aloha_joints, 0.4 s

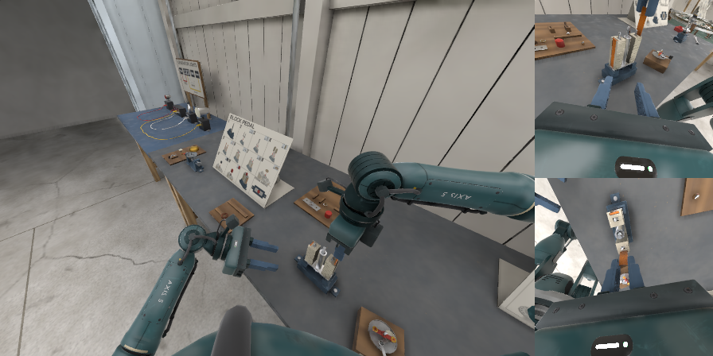R joints 81 61 -80 136 -91 96 39, 310 -210 173, -2 -1 -100, 58 -81 0, 15. L joints 12 6 -24 101 -103 83 -68, 359 -62 94, -17 -93 -34, -98 19 -2, 40. Torso joints 445. Base. Camera 115 -12 547, 79 -11 -60, -14 -99 0
[0.213, 0.103, -0.412, 1.761, -1.797, 1.451, -1.184, 0.37, 1.413, 1.065, -1.396, 2.376, -1.581, 1.669, 0.680, 0.13, 0.445, 0.000, 0.000, 0.000]

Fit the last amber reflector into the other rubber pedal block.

[0.213, 0.104, -0.412, 1.761, -1.797, 1.451, -1.184, 0.37, 1.329, 1.067, -1.450, 2.368, -1.702, 1.607, 0.671, 0.00, 0.445, 0.000, 0.000, 0.000]
